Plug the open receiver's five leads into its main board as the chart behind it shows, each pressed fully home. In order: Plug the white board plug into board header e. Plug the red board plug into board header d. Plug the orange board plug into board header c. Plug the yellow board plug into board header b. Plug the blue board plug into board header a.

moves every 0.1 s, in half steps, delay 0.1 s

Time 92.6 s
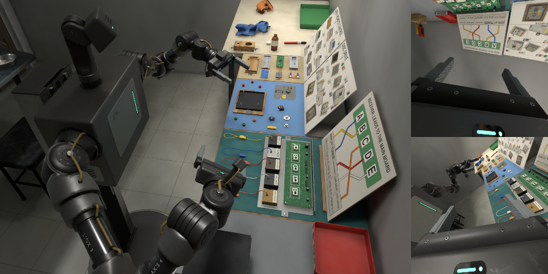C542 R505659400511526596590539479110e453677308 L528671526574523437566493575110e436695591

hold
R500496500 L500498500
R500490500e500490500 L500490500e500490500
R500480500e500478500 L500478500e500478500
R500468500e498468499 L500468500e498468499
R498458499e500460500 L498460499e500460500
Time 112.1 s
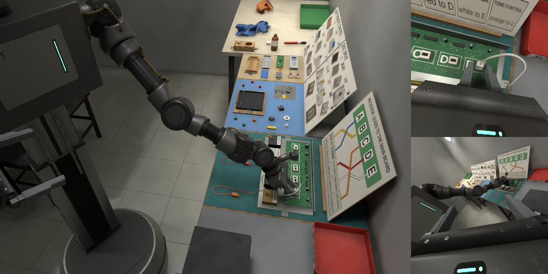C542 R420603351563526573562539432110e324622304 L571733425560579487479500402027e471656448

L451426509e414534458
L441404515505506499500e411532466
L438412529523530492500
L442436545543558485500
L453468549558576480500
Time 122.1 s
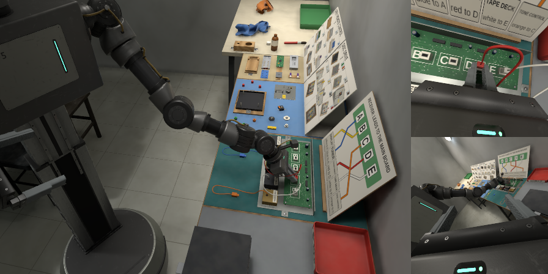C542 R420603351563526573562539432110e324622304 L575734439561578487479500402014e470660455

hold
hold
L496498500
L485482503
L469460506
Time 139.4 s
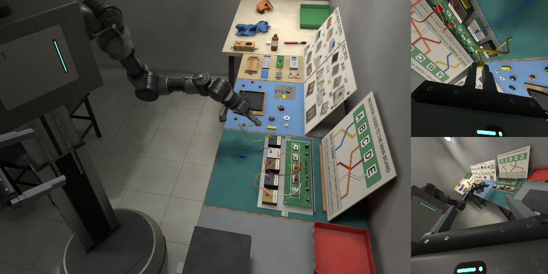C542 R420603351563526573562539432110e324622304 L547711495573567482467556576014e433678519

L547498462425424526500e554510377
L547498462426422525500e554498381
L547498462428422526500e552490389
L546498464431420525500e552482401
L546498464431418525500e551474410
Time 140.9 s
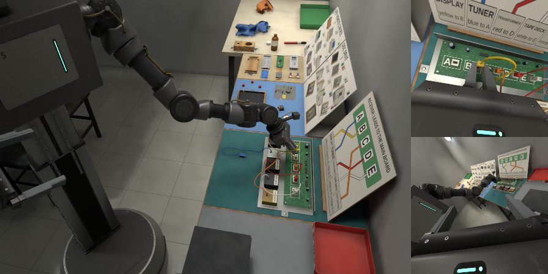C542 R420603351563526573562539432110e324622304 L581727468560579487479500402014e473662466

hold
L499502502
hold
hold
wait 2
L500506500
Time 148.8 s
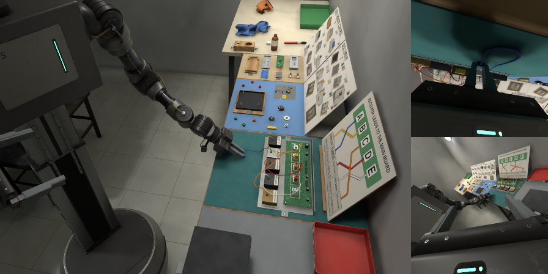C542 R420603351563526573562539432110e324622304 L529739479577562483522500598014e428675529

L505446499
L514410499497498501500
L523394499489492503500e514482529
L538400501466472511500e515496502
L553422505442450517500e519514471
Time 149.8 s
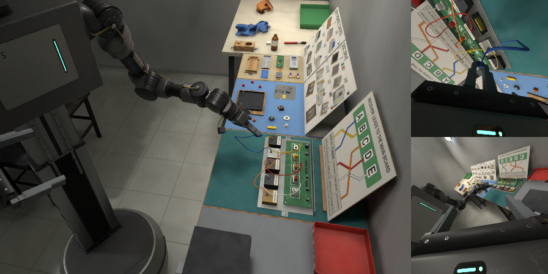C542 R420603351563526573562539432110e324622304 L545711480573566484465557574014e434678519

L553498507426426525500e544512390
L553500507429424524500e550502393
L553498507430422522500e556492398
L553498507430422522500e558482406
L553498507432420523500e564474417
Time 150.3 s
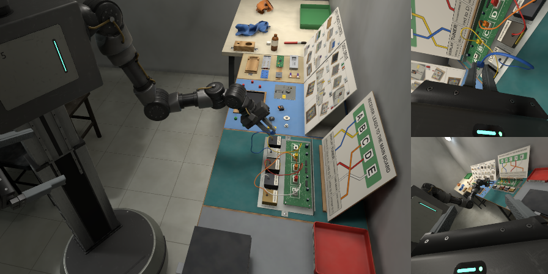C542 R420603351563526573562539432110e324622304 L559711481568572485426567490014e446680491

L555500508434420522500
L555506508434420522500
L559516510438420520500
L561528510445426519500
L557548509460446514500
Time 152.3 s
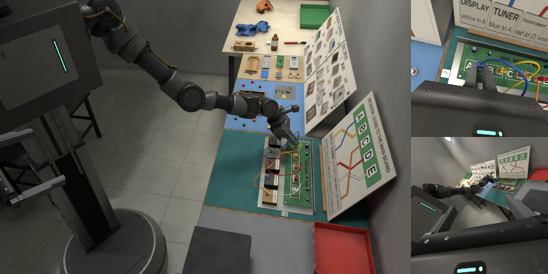C542 R420603351563526573562539432110e324622304 L584729483560579487479500402014e478661477

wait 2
L500504500
L500510500
L500512500
L500512500
L500510500
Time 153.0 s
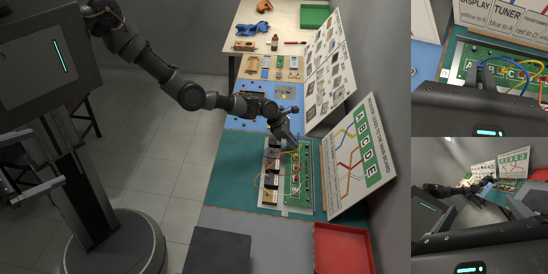C542 R420603351563526573562539432110e324622304 L584731483560579487479500402014e479660478

L497510501
L498510499
L500512500
L500512500
L500516500
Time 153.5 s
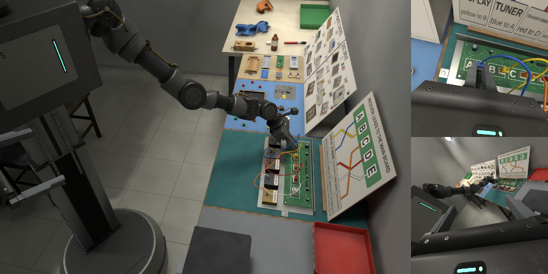C542 R419603351563526573562539432110e324622304 L584732483561578487479500402014e480660479

L500518500
L500520500
L500522500
L500522500
L500518500
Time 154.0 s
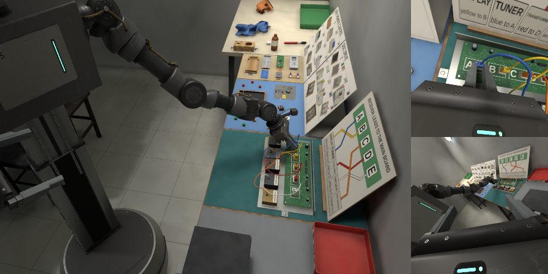C542 R419603351563526573562539432110e324622304 L584733483562578487479500402014e480659480

L500518500
L500512500
L500506500
L500500500
L500498500
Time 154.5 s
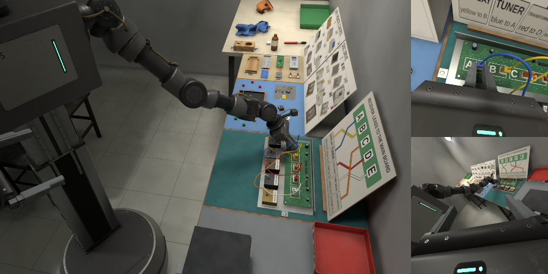C542 R420603351563526573562539432110e324622304 L584734483561578487479500402014e480659480

L500496500
hold
hold
L499496502500500500513
hold
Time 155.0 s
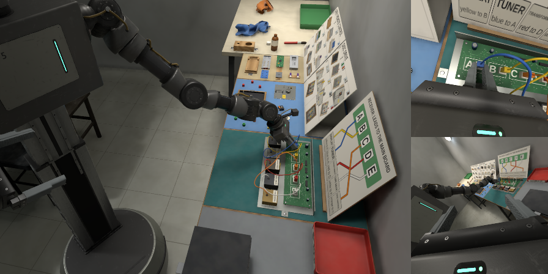C542 R420603351563526573562539432110e325622304 L584734483560579487479500402014e480659480

hold
hold
L498500499
L487484502
L472466505
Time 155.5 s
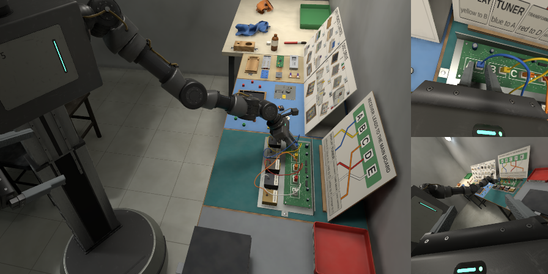C542 R420603351563526573562539432110e324622304 L584733483560579487479500402027e480660480

L454446508e439542454
L443434511
L435430513501500503500
L432432514501500505500
L432434514502500508500
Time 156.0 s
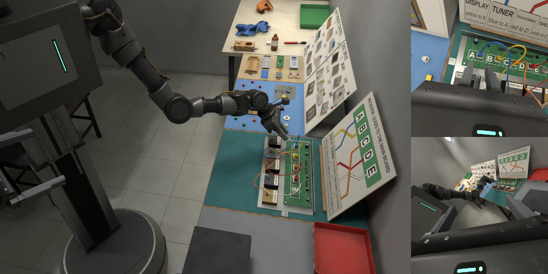C542 R420603351563526573562539432110e324622304 L572720486560579487479500402027e465669470

L429438515501500510500
L433442513501500510500
L440448512501500510500
L454458508
L466470508500500504500
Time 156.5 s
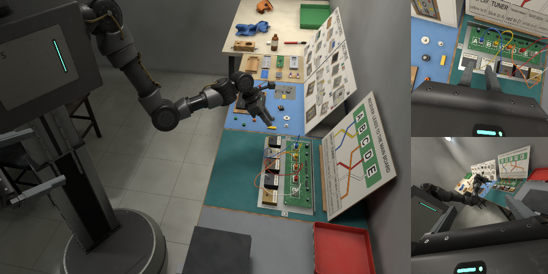C542 R420603351563526573562539432110e325622304 L554703490553584489479500402027e453676471

L481482505
L491490504
hold
hold
hold
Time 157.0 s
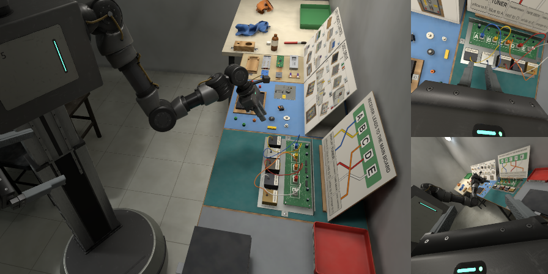C542 R420603351563526573562539432110e324622304 L550699491552585489479500402027e452677471

hold
hold
hold
hold
hold
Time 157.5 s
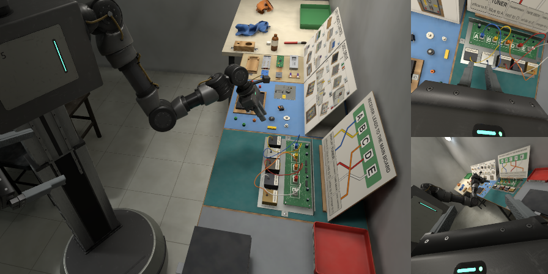C542 R420603351563526573562539432110e324622304 L550699491552585489479500402027e452677471

hold
hold
hold
hold
hold
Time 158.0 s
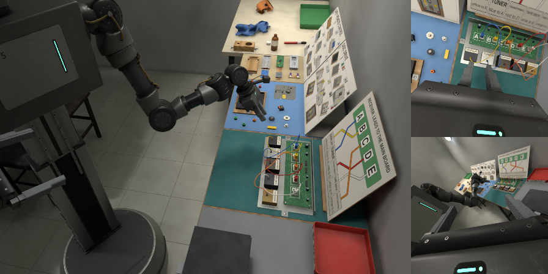C542 R420603351563526573562539432110e324622304 L550699491552585489479500402027e452677471

done
